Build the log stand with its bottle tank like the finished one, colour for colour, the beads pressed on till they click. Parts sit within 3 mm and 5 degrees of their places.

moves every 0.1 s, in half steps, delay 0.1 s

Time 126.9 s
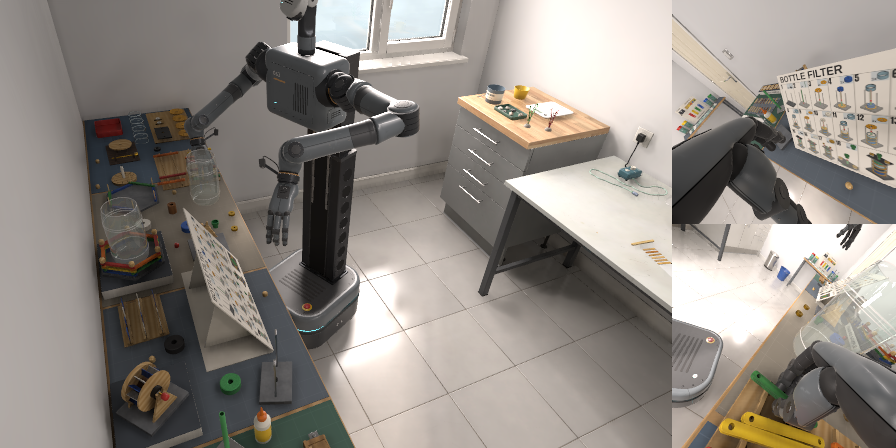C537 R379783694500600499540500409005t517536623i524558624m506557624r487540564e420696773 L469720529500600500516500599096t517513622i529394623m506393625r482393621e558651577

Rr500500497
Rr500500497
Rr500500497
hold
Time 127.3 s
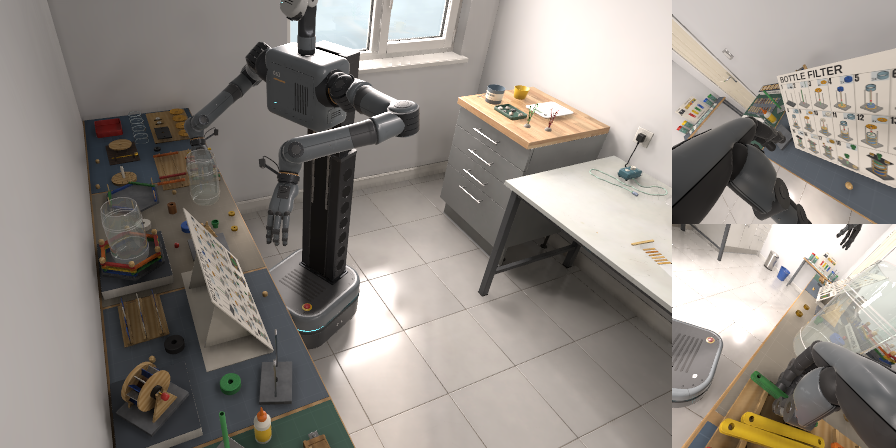C537 R379783694500600499540500409004t516536623i524557624m506557624r487540560e420696772 L470720529500600500516500599096t517513622i529394623m506393625r482393621e558651577

Rr500501498
R500498500
R500486500
R500470500r500501499
R498444499
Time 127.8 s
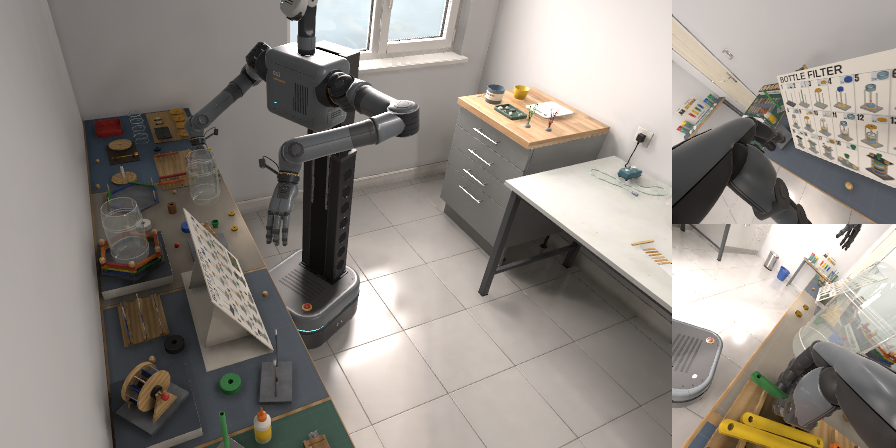C537 R379782694500600499540500409004t516536623i524557624m506557624r487541558e420695773 L469720529500600500516500599096t517513622i529394623m506393625r482393621e558651577

R491420496500498500500
R466428483500492500500
R435452468501486498500
R413476458501482498500
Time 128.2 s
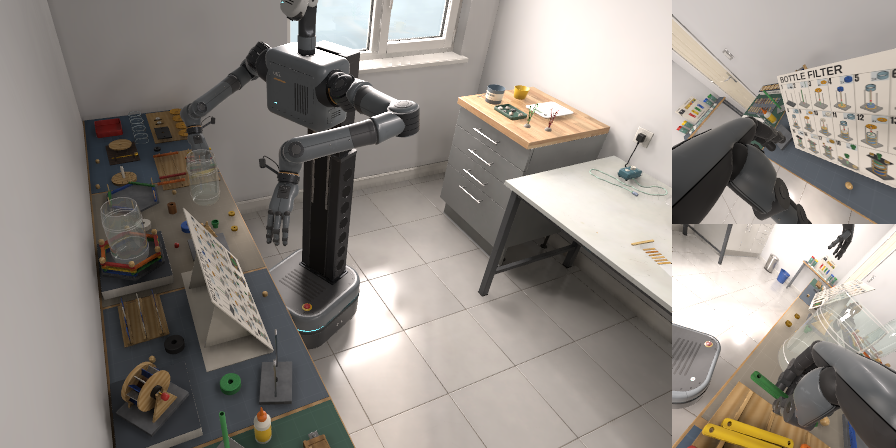C537 R376768692499600499543500410004t516536623i524557624m506557624r487542557e417690775 L470720530500600500516500599096t517513622i529394623m506393625r482393621e558651577

R407494456501482498500
R410500451500482500500
R416498446500480500500
R423496438500480500500
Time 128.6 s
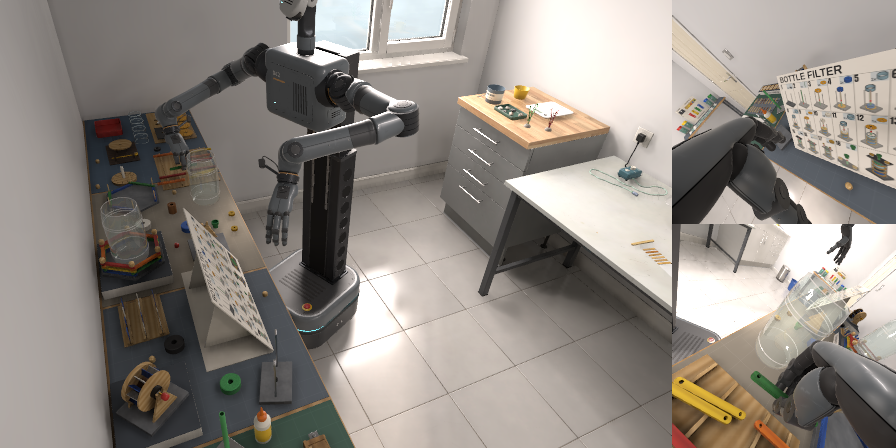C537 R356765683500600500555500416004t516536623i524557624m506557624r487542557e398694763 L469720529500600500516500599096t517513622i529394623m506393625r482393621e558651577

R429498430500480500500
R437500421502480501500
R445498412501480503500
R455498407499480502500
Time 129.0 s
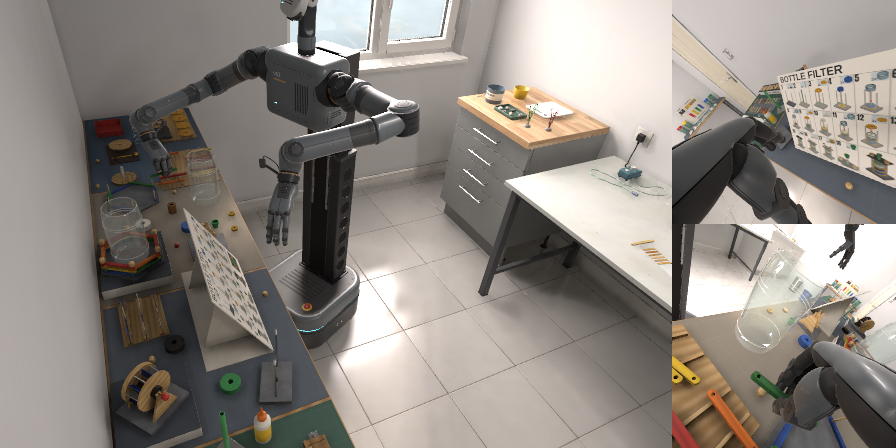C537 R341765668501600501567500426004t516536623i524557624m506557624r487542557e383698742 L469720529500600500516500599096t517513622i529394623m506393625r482393621e558651577

R464498405500480500500
R465498406499480502500
R468502413499482502500
R479512441502488501500
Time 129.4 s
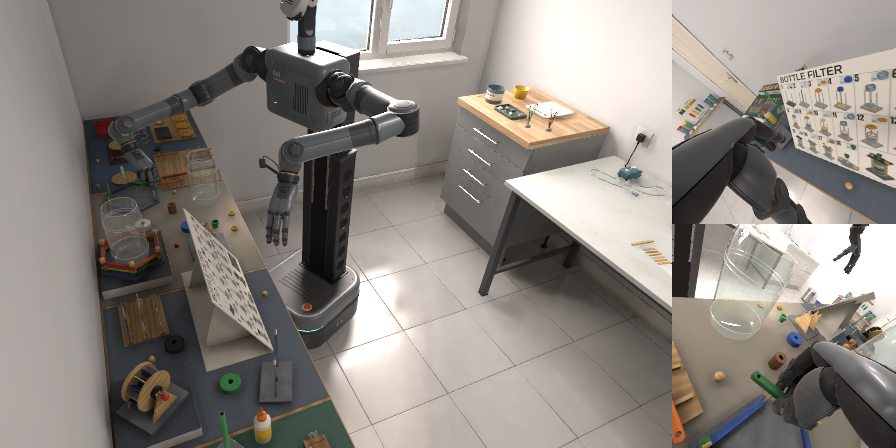C537 R332765648501600501578500437004t516536623i524557624m506557624r487542557e374699716 L470720529500600500516500599096t517513622i529394623m506393625r482393621e558651577

R490520472
R497518493
hold
R499500502499500502500
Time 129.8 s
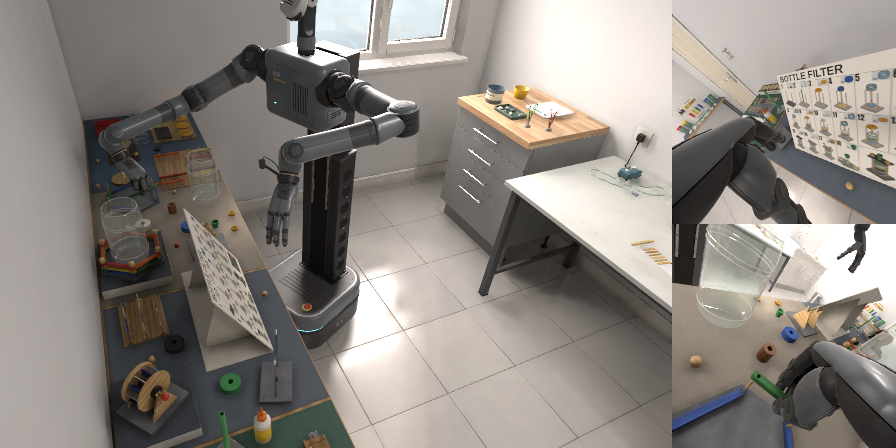C537 R329769639501600502581500442004t516536623i524557624m506557624r487542557e372698702 L470720529500600500516500599096t517513622i529394623m506393625r482393621e558651577

hold
hold
R500504500
R502508501498500499500
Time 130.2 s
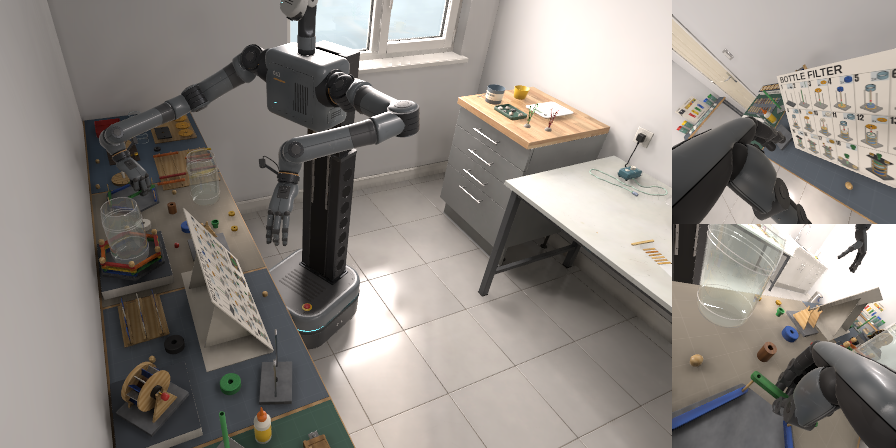C537 R328769639500600501581501442004t516536623i524557624m506557624r487542557e372698702 L469720529500600500516500599096t517513622i529394623m506393625r482393621e558651577

R503510502498498499500
R503510499
R501510498
R500510500
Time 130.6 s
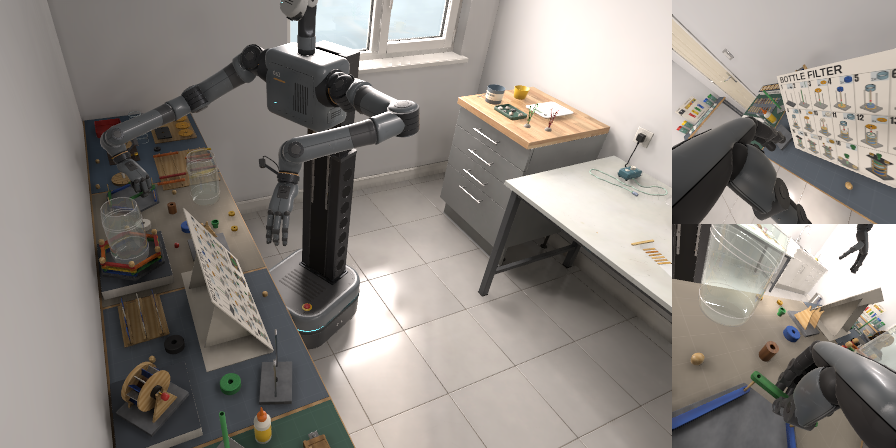C537 R329771639500600501582500443004t516536623i524557624m506557624r487542557e373698701 L469720530500600500516500599096t517513622i529394623m506393625r482393621e558651577

R500510500
R502512501
R501512503
R499512502
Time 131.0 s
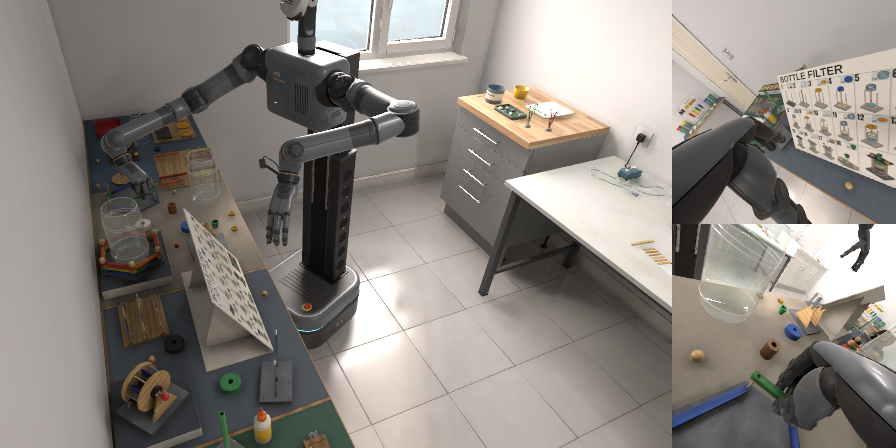C537 R329773639500600501582500443004t516536623i524557624m506557624r487542557e373698700 L470720529500600500516500599096t517513622i529394623m506393625r482393621e558651577

R499512502
R500512500
R502512501
R502510501
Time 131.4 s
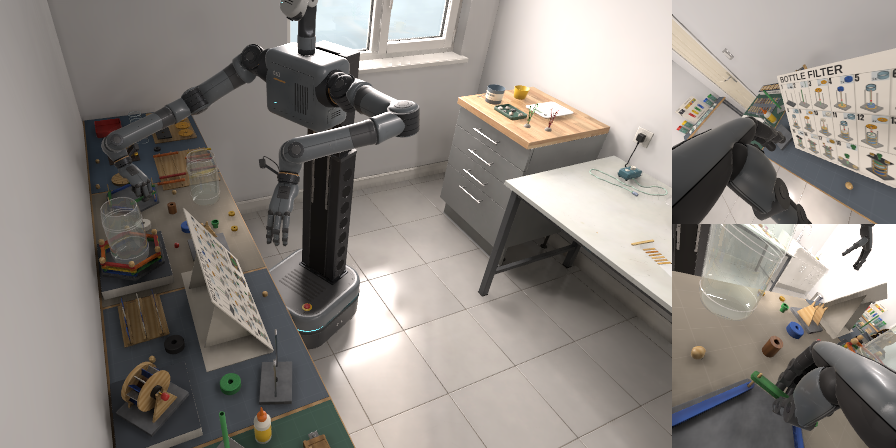C537 R329776639500600501582500443004t516537623i524557624m506557624r487542557e374698698 L470720529500600500516500599096t517513622i529394623m506393625r482393621e558651577

R499510502
R499512502
R500512500
R500512500
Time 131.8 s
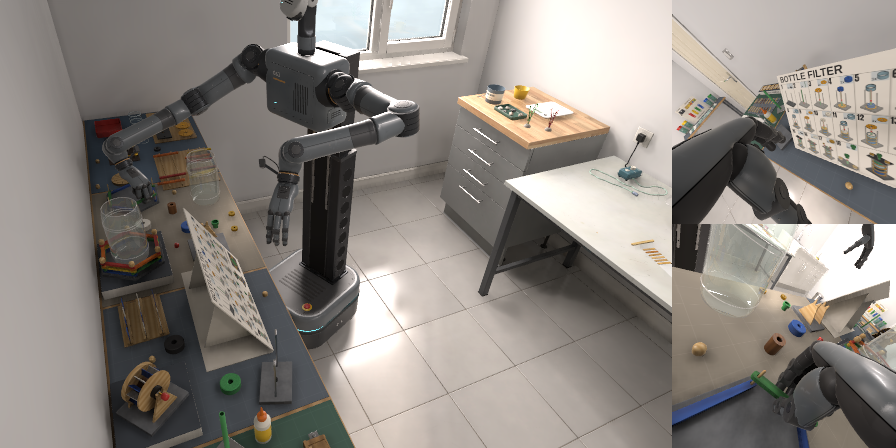C537 R329778639500600500582500443004t516537623i524558624m506557624r487542557e374699696 L470720529500600500516500599096t517513622i529394623m506393625r482393621e558651577

R500512500
R501510503
R501508503
R499508502
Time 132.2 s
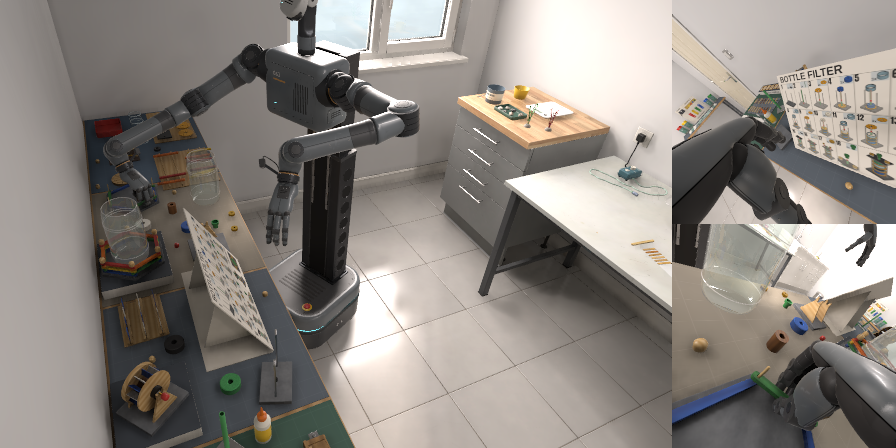C537 R329780639500600500582500443004t516537623i524558624m506557624r487542557e374698693 L469720529500600500516500599096t517513622i529394623m506393625r482393621e558651577

hold
hold
hold
hold
Rt505528487i499484493m500486492r500501499
